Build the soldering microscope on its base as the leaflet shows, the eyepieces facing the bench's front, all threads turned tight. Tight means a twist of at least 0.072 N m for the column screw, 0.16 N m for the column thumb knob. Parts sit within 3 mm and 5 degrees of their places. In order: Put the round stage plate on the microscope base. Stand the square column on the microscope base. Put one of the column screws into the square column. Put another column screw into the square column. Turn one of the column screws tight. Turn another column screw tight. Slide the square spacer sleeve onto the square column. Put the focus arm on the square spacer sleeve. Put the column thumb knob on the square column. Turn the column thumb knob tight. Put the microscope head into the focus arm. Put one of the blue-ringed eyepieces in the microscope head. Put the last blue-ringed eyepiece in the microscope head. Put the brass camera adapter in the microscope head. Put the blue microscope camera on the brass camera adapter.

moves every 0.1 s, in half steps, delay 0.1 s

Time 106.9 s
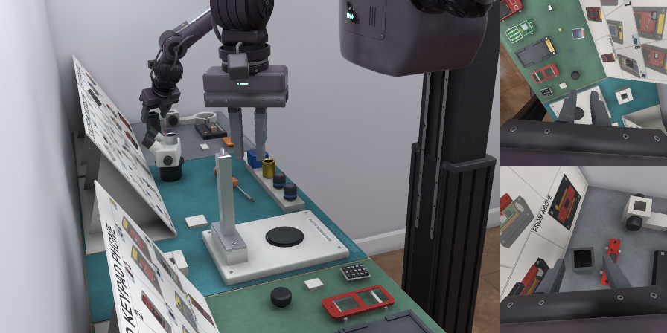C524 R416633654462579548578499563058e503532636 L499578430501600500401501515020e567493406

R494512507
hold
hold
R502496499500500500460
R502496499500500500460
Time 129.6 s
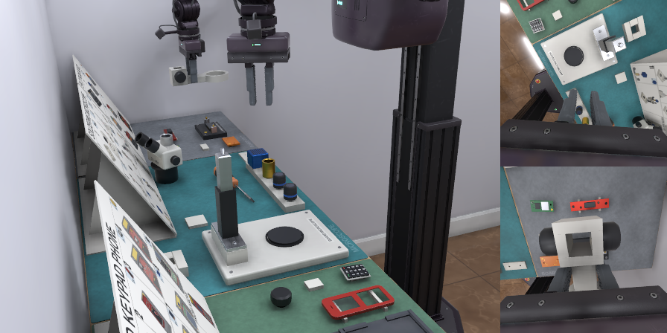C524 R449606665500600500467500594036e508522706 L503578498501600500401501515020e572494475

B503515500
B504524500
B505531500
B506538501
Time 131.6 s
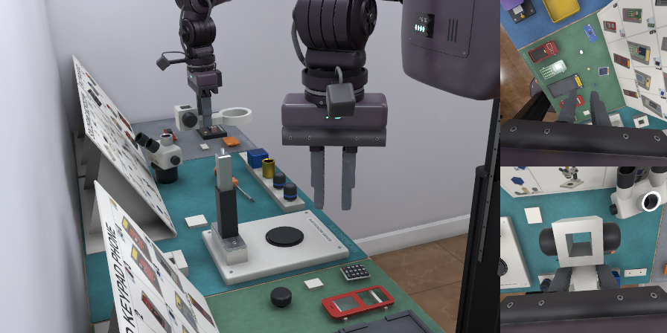C524 R469606555500600500467500594036e528522599 L524578388500600501401500515020e592494368

B505530500
B503522500
B502514500
hold
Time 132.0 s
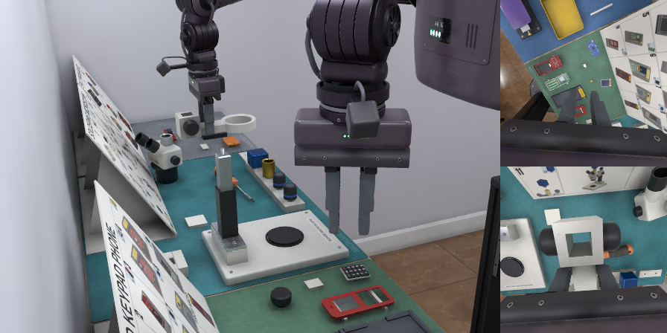C524 R471606543500600500467500594036e530522585 L526578376501600501401500515020e595494354

hold
hold
hold
hold
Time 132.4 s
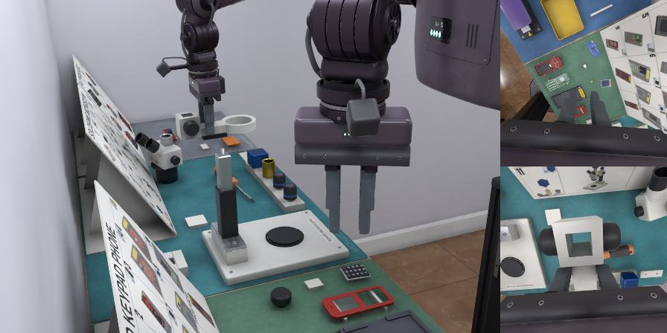C524 R471606543500600500467500594036e531522583 L526578377501600500401500515020e595494353

hold
hold
hold
hold
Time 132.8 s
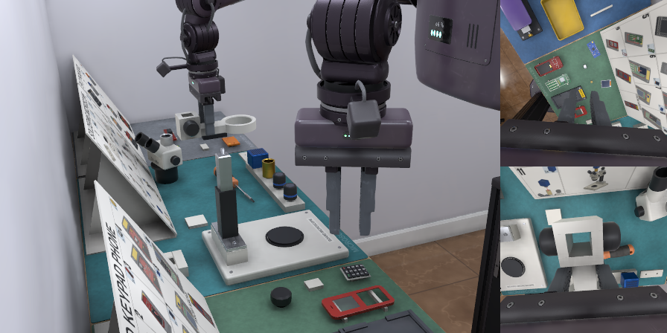C524 R471606543500600500467500594036e531522583 L526578376501600500401500515020e595494353

R513484476
R524472449e487480486
R534462426e479466479
R542456411e474460473
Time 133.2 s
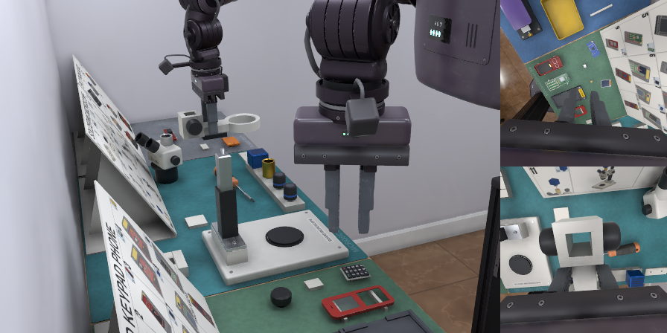C524 R475602533500600500467500594036e529518582 L526578376501600500401501515020e595494353

R545454408e470454465
R543454409e469444457
R544456410e471440452
R540458412498500501500e472442447
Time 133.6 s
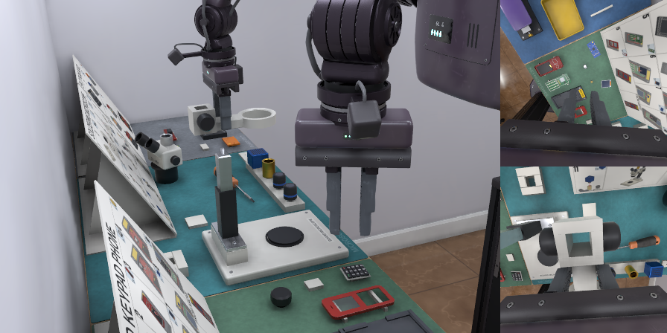C524 R484594515500600500467500594036e524510576 L526578376501600500401501515020e595494353

R534472428e475460452
R524486449e479478461
R513494472e486492476
hold
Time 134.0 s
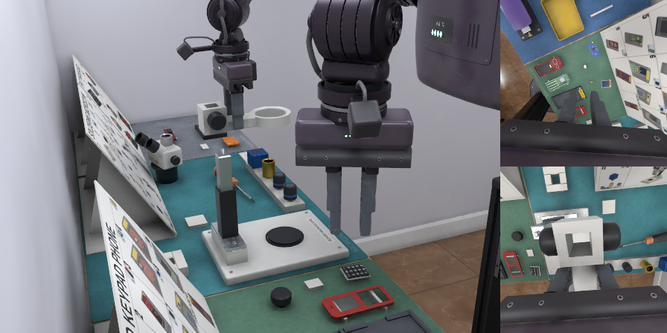C524 R490589501500600500467500594036e520501567 L526578376501600501401500515020e595493353

hold
hold
hold
hold
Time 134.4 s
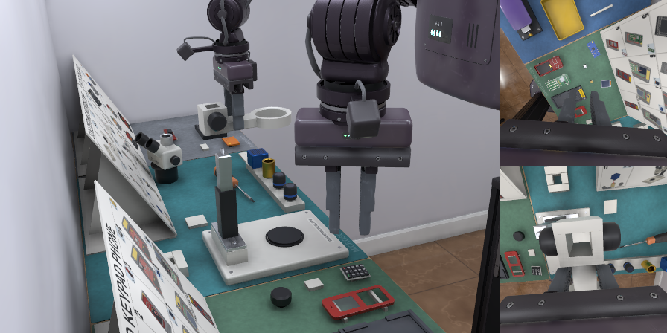C524 R490589501500600500467500594036e519501566 L526578376501600500401500515020e595494353

hold
hold
R501496502
hold
hold
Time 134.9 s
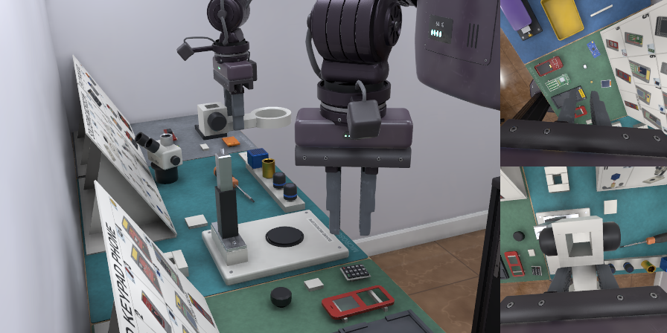C524 R490589501500600500467500594036e519501566 L526578376501600500401500515020e595494353

hold
R509496482
R515496462
R520496444
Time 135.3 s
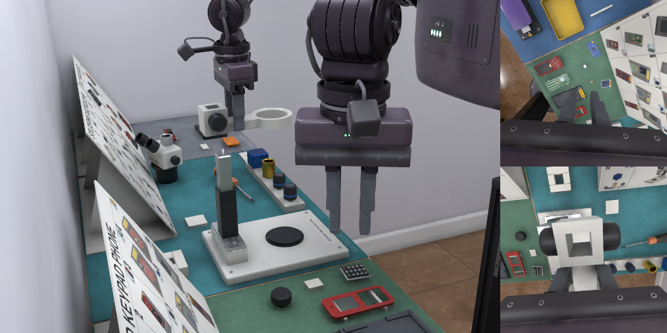C524 R491589498500600500467500594036e519501565 L526578376501600500401500515020e595494353

R523498436502500499500
R521502446
R515510462
R509518482
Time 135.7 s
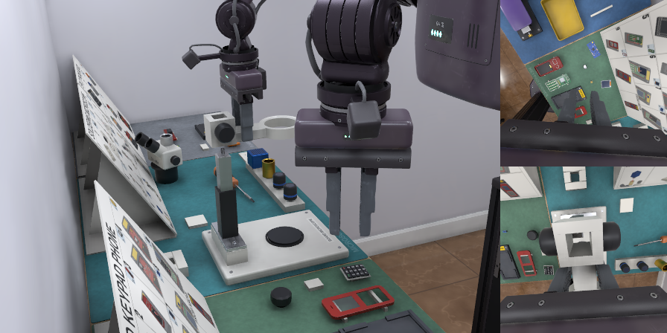C524 R495590486500600501467499594036e513499555 L526578376501600501401500515020e595493353

R504524498
R502524504
R504522503
R503512501
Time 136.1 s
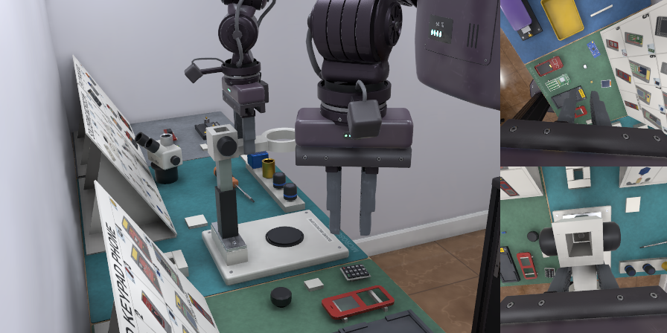C524 R495597485500600501467500594036e511502552 L526578376501600500401500515020e595494353

hold
hold
hold
R502516499e496502491
R502540499e491514486
